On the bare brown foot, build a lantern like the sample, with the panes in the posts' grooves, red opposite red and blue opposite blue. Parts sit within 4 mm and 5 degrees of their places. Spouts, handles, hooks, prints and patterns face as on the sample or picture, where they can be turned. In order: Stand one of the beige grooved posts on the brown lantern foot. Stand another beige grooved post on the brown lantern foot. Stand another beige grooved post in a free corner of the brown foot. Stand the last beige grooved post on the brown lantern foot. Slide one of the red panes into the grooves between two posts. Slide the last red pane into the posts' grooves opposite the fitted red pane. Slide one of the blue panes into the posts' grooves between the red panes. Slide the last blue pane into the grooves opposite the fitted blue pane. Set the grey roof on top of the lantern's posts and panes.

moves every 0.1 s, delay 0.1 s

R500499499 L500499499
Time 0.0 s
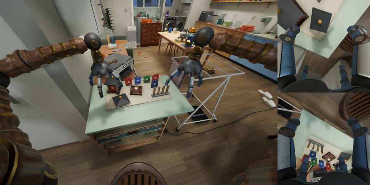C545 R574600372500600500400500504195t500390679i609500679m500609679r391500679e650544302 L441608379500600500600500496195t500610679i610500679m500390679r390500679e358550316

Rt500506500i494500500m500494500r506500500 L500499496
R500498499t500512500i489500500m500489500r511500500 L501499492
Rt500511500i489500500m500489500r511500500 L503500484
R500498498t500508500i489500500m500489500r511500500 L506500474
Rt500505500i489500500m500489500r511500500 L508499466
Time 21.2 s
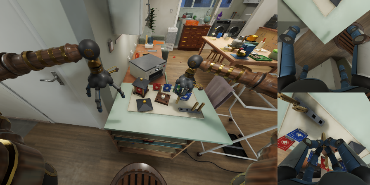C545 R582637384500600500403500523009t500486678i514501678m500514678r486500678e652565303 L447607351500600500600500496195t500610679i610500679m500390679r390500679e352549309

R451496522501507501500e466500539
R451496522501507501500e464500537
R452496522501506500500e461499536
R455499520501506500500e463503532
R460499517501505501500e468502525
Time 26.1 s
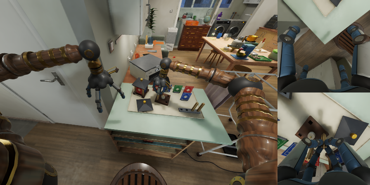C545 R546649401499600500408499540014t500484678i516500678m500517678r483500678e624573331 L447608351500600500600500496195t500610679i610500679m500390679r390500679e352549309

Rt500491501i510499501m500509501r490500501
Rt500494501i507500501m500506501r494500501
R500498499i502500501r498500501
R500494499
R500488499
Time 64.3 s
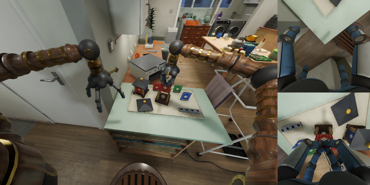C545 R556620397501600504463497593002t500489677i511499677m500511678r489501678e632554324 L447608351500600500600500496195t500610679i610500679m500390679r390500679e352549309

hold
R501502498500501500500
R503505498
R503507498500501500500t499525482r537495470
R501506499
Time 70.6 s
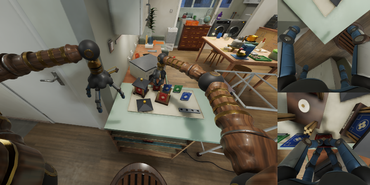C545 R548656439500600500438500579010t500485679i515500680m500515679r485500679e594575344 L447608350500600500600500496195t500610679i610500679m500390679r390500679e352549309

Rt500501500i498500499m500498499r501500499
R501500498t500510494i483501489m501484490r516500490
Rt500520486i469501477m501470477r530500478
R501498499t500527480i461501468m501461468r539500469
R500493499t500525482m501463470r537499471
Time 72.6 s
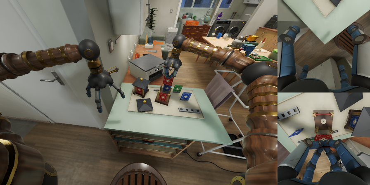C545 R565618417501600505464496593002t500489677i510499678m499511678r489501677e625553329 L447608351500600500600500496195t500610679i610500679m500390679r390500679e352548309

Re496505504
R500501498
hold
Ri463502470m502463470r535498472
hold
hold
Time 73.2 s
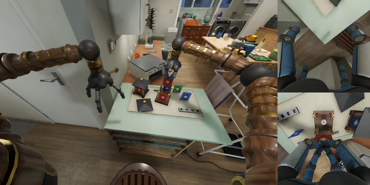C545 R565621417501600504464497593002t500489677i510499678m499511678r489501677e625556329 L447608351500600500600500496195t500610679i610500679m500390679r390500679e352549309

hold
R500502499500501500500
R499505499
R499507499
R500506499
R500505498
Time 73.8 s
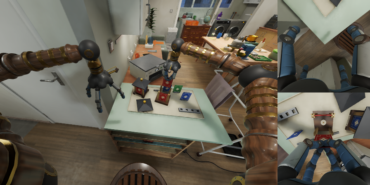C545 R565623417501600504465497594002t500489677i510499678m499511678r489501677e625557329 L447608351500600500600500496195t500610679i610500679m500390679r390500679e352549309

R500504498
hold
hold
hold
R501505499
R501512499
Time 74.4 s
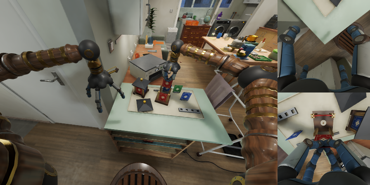C545 R565625417501600504465497594002t500489677i510499678m499511678r489501677e625558329 L447608351500600500600500496195t500610679i610500679m500390679r390500679e352549309

R500522499501500501500i463503470m503463470r535497472e499512502
R500529499e499515502
R501533498e499520502
R500533498e498520502
R500530498e498518501
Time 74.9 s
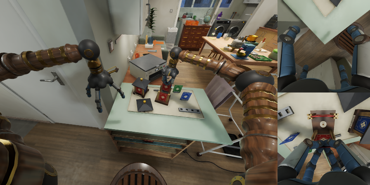C545 R565638417501600504465496594002t500489677i510499678m499511678r489501677e626565329 L447608351500600500600500496195t500610679i610500679m500390679r390500679e352549309

R500524498t500519487i471502479m503471479r528498480e497515502
R500515498t500507496i489501494m501489494r510499494
R500509499t500499500i501500500m500501500r499500500
R500503499t500499500
Rt500499499i501500499m500501499r499500499
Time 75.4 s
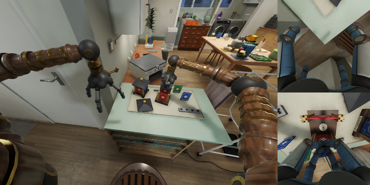C545 R565650417501600505465496593005t500488678i512499679m499512678r487501678e626571329 L447608351500600500600500496195t500610679i610500679m500390679r390500679e352549309

Rt500498499i502501499m501501499r499499499
Rt500494500i507501500m501506500r495499500
Rt500490501i512501501m501511501r490499501
Ri510501501m501510501
Rt500496501i505500501m501505501r495500501
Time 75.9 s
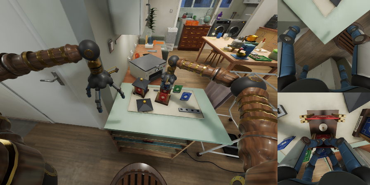C545 R565650417501600505465496593018t500481678i518500678m499518678r482500678e626571329 L447608351500600500600500496195t500610679i610500679m500390679r390500679e352549309

hold
hold
hold
hold
R500494499
R501488498
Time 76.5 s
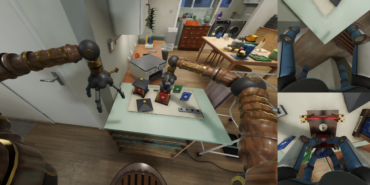C545 R565650417501600505465496593027t500477679i524500679m500523679r477500679e626571329 L447608351500600500600500496195t500610679i610500679m500390679r390500679e352549309

R503478498500499500500
R506471498500497500500t500502500i497500500m500497500r502500500e502486500
R519472495500495500500t500503499i495500498m500495498r504500498e509484493
R533478490499494500500t500508496i487500493m500487493r513500494
R543486488498493500500t500501500i498500499m500498499r502500500
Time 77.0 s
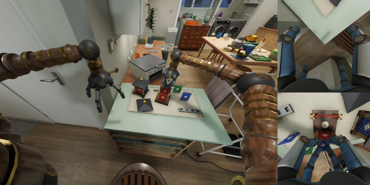C545 R567640417501600505462496592025t500478679i522500679m500522679r477500679e629565327 L447608351500600500600500496195t500610679i610500679m500390679r390500679e352549309

R547495488498492500500t500505498i493500497m500493497r507500497e522499480
R549501488499492500500t500508496i489500494m500489494r511500494e521501481
R549501487499492500500t500499501i502500502m500502502r499500501e520503481
R549502487498492500500t500494504i509500505m500509505r492500505e518504481
R547503487499492500500i509501505r491500505e517503481
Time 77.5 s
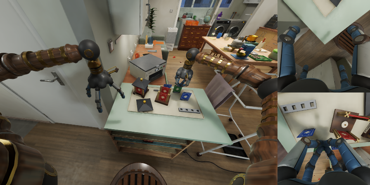C545 R594636410500600502447498585007t500486675i512499674m500512674r488500674e642564315 L447608351500600500600500496195t500610679i610500679m500390679r390500679e352549309

R541504489499493500500e513502484
R533505491499495499500t500499500
R519507494499497499500
R508507497
hold
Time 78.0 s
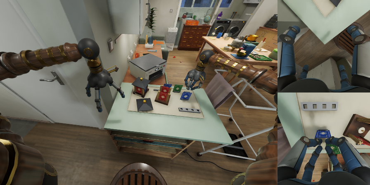C545 R614638405499600500438499578022t500479679i520500679m500520679r479500679e650564306 L447606351500600500600500496195t500610679i610500679m500390679r390500679e352548309

hold
R499499499
hold
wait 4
R499498499
hold
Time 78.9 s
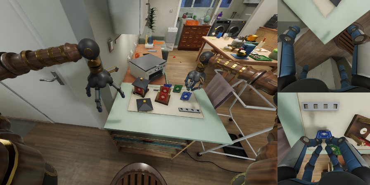C545 R615639405500600500438500578022t500479679i520500679m500520679r479500679e650565306 L447607351500600500600500496195t500610679i610500679m500390679r390500679e352548309

R499499499
hold
hold
R499504499
R498511499
R499519499
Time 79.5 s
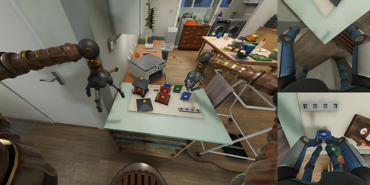C545 R614641405500600500438500578022t500479679i520500679m500520679r479500679e650566306 L447607351500600500600500496195t500610679i610500679m500390679r390500679e352548309

R499525499
R499524499e496512505
R499518499t500503500i497500500m500497500r503500500
R499513498t500505500i495500500m500495500r505500500
R499510498t500505500i495500500m500495500r505500500
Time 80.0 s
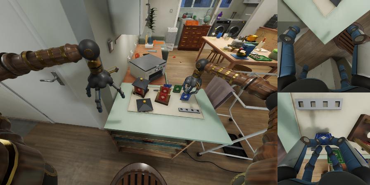C545 R614653405500600500438500578021t500480679i520500679m500520679r480500679e649572307 L447607351500600500600500496195t500610679i610500679m500390679r390500679e352548309

R500504500t500505500i494500500m500494500r506500500
Rt500505500i494500500m500494500r506500500
R500499499t500505500i494500500m500494500r506500500
Rt500505497i491500495m500491495r509500495
Rt500515489i476500483m500476483r524500483
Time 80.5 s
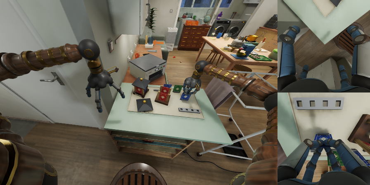C545 R614655405500600500438500578007t500487680i513500681m500514681r486500681e649574307 L447607351500600500600500496195t500610679i610500679m500390679r390500679e352548309

Rt500524481i464500470m500464470r536499470
R499498499t500526481i463501469m501463469r538499469
R499493499r536499470
R500486499500498500500i465502471m501465471
R500475499500494500500t500524483
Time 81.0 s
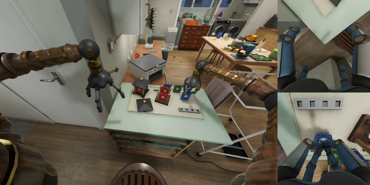C545 R614654405500600500438500578002t500489677i510499677m499511677r489500678e649574307 L447607351500600500600500496195t500610679i610500679m500390679r390500679e352548309

R500465499501489500500r536499471e500481501
R499459498501485500500e500478502
R499458498500483500500e498479503 Le502501502
R499459499500482500500e497481503
R499458500500482501500e496481504
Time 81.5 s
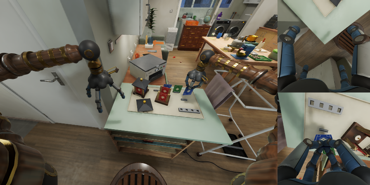C545 R614637405500600501422499563002t500489677i510499677m499511677r489500678e650565306 L447608351500600500600500496195t500610679i610500679m500390679r390500679e352549309

R497459500500482501500e495483505
R492460502500482500500e492481507
R484465504500482500500
R475472507500482500500m502465472r536498471
R467484509500482500500
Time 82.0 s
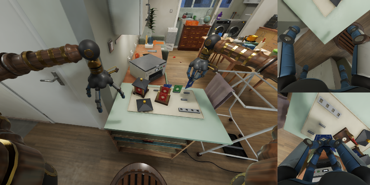C545 R609614407498600501404498528002t500489677i510499677m499511677r489500678e648554308 L447608351500600500600500496195t500610679i610500679m500390679r390500679e352548309

R462495509500482500500e481500521
R459502505501482500500e483503519
R459502500501482501500e485502516
R460502493500482501500
R461502487500482501500
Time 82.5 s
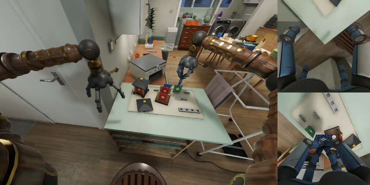C545 R588612409498600501400498493002t500489677i511499677m499511678r489500678e640552316 L447607351500600500600500496195t500610679i610500679m500390679r390500679e352548309

R463505484501482501500
R467506484501484501500i465503471m503465471r536497470e494505507
R477509489500489500500
R487512494500493500500
R495513497500496501500
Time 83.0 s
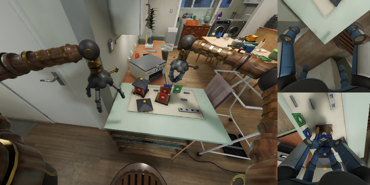C545 R571616403497600501406498465002t500489677i511499677m499511677r489500678e637555320 L447608351500600500600500496195t500610679i610500679m500390679r390500679e352548309

R500511498
R501506498
hold
hold
Rr536496471
hold
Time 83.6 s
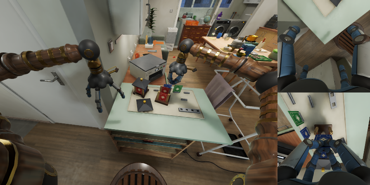C545 R570620402496600501407497463002t500489677i511499677m499511677r489500678e637558320 L447608351500600500600500496195t500610679i610500679m500390679r390500679e352548309

hold
hold
hold
Ri465504471
R501499499
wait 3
R501503498500499500500m504465471r536495470
R502506499
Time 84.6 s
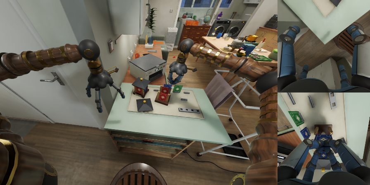C545 R570620402496600501407497463002t500489677i511499677m499511677r489500678e637558320 L447608351500600500600500496195t500610679i610500679m500390679r390500679e352548309

R502507499
R501506499
R500505499
R499504499
hold
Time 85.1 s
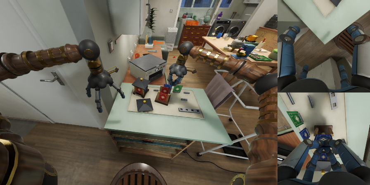C545 R571624402496600500407497463002t500489677i511499677m499511677r489500678e638561319 L447608351500600500600500496195t500610679i610500679m500390679r390500679e352548309

hold
hold
R501505499i465505471r536494470e498501502
R501512499e499504501
R500521498
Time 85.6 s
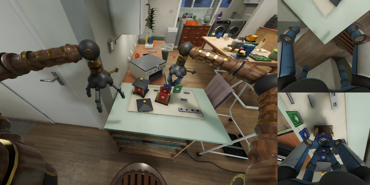C545 R571625402496600501407497462002t500489677i511499677m499511677r489500678e638561319 L447608351500600500600500496195t500610679i610500679m500390679r390500679e352548309

R500529498501500501500
R501534499
R501534499e498519502
R500529499e498514501
R501523498t499519488i472503480m503472480r529497479 Le501503503
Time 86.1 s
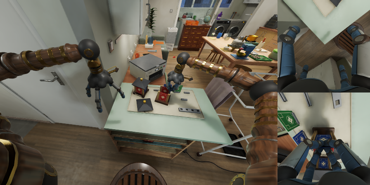C545 R571641402495600501407496463002t500489677i511499677m499511677r489500678e638569319 L447607351500600500600500496195t500610679i610500679m500390679r390500679e352548309

R501516498t500507496i490502494m502490494r510498494
R501510499t500499500i501500500m500501500r499500500
R500503499t500499500
Rt500498499i501500499m500501499r499499499
Rt500498499i502500499m501501499r499499499
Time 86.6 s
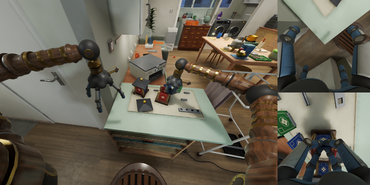C545 R571650402495600501407496462007t500487678i513499678m499513678r487501678e638574319 L447608351500600500600500496195t500610679i610500679m500390679r390500679e352549309

Rt500494500i507501500m501506500r494499500
Rt500490501i511501500m501510500r490499500
Ri509501501m501510501r490499501
Rt500497501m501506501r495500501
Rt500500501m500502501
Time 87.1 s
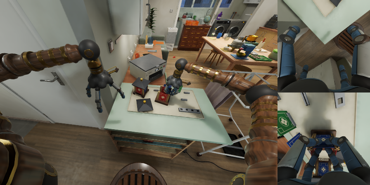C545 R571650402496600501407496462025t500477678i522500677m500521678r478500678e638575318 L447608351500600500600500496195t500610679i610500679m500390679r390500679e352549309

Ri500500501
hold
hold
R500493499
R500486499500501500500
R500479500500505500500e497487504
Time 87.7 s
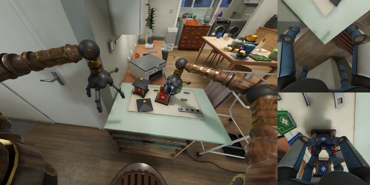C545 R571649402495600501407496462027t500477679i523500679m500524679r476500679e638574318 L447608351500600500600500496195t500610679i610500679m500390679r390500679e352549309

R500474501500510500500t500502500i498500500m500498500r503500500
R501476506500514499500t500503499i496500498m500496498r504500498
R502483510499517499500t500508496i488500494m500488494r512500494
R502489514499518500500t500501499i498500499m500498499r502500499
R502492516500518500500t500504498i494500497m500494497r506500497
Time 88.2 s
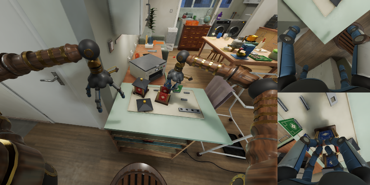C545 R572637406497600501401497486015t500482677i516500676m500516675r484500675e637567320 L447607351500600500600500496195t500610679i610500679m500390679r390500679e352549309

R502494517500518500500t500507497i490500495m500490495r510500495e486497513
R502496517500518499500t500509495i487500493m500487493r513500493e484496514
R502498517500518499500t500494504i508500505m500508505r492500505e485498512
R503500517500518500500e485499512
R503499518500518500500e483500513 Le501503502
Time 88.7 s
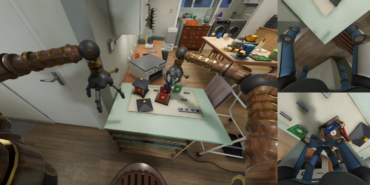C545 R573635416498600501402498521012t500483677i514500676m500515676r486500676e631565326 L447608351500600500600500496195t500610679i610500679m500390679r390500679e352549309

R503499518500519499500t500498501
R502501518500518499500
R502502518500518499500
R502501518500518499500
R502501517500518499500
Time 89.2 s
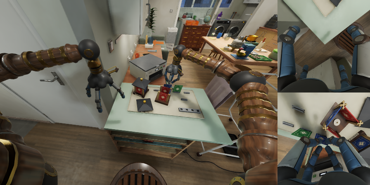C545 R574636427499600500416499554022t500479679i520500679m500521679r480500679e622566332 L447607351500600500600500496195t500610679i610500679m500390679r390500679e352549309

R503503517501518500500e481501511
R502504517501517500500
R502506512500514499500
R502508506500509499500
R501505502
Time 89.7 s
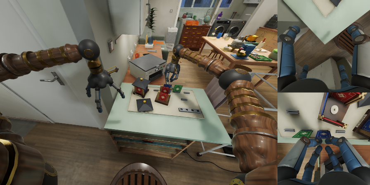C545 R575639436500600499436501577022t500479679i520500679m500521679r479500679e613567337 L447608351500600500600500496195t500610679i610500679m500390679r390500679e352549309

R501501499501501500500
hold
hold
hold
R500504498
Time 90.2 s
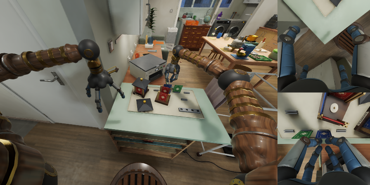C545 R575640436500600500438500579022t500479679i520500679m500521679r479500679e612567337 L447607351500600500600500496195t500610679i610500679m500390679r390500679e352549309

R500511498
R500519498
R500524498
R500523498e494512503
R500519498t500504500i497500500m500497500r503500500e493510504
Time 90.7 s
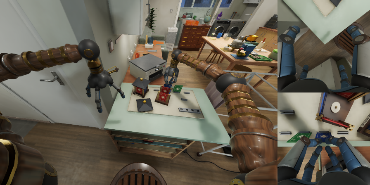C545 R575650436500600500438500579022t500479679i520500679m500521679r479500679e612572337 L447607351500600500600500496195t500610679i610500679m500390679r390500679e352549309

R500513499t500506500i495500500m500495500r505500500e493508504
R500510498t500506500i495500500r505500500
R501505498t500506500i494500500m500495500r505500500
Rt500506500i494500500m500495500r505500500
R500499499t500501500i494500500m500495500r501500500
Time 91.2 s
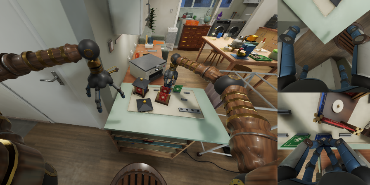C545 R575656435500600500438500579009t500487680i514500679m500516679r485500679e612575337 L447607351500600500600500496195t500610679i610500679m500390679r390500679e352549309

Rt500500499i493500499m500499499
Rt500509495i489500493m500489494r512500494
Rt500520488i475501482m501475483r527500483
R501498499t500529481i463501469m501462471r539499470
R501493499t500529480i461500468m501461469r539499469
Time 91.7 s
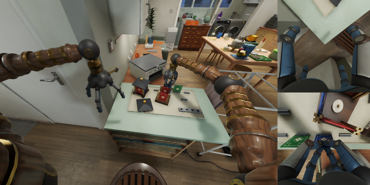C545 R575656436500600500438500579003t500490678i511500679m499513678r488501678e612575337 L447607351500600500600500496195t500610679i610500679m500390679r390500679e352549309

R500486499500498500500t500527480r538498469
R500475498500493500500
R500465498500489500500
R501459499500486501500e497479502
R500458499500483501500e495478503
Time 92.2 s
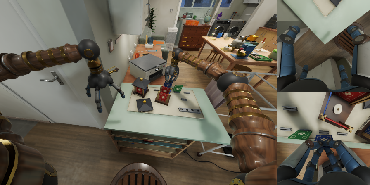C545 R575643435500600500429500570002t500491678i510500678m499512678r488502678e613571337 L447607350500600500600500496195t500610679i610500679m500390679r390500679e352549309

R500457499501482500500e495479503
R499458498501481500500e495480502
R497459496500481500500
R494459492500482500500
R489462488500482501500
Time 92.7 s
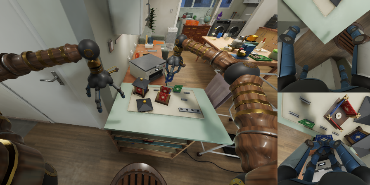C545 R574620435499600501409499541002t500491678i510500678m499512678r488502678e613558336 L447607351500600500600500496195t500610679i610500679m500390679r390500679e352549309

R485465483500482501500e501484497
R480471478500482500500m502462470r538497470e502485497
R476477476500482500500e502490497
R473483474500482501500e502495498
R472488472500482501500e502498499
